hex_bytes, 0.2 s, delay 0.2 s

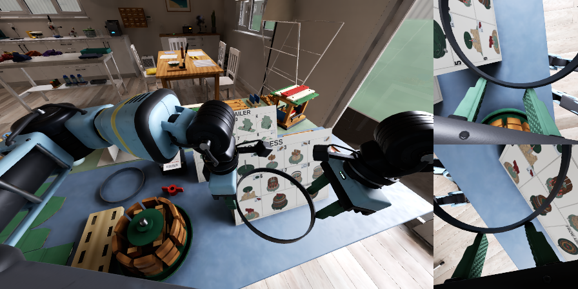R 244 342 168, -22 98 3, 11 0 99, 51. L 40 342 190, 23 97 -2, -11 0 -99, 50. Base. Camera 587, 0 67 74, 100 0 0

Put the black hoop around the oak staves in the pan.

80080080080080080089B8008008008008008008B479B9B87FC
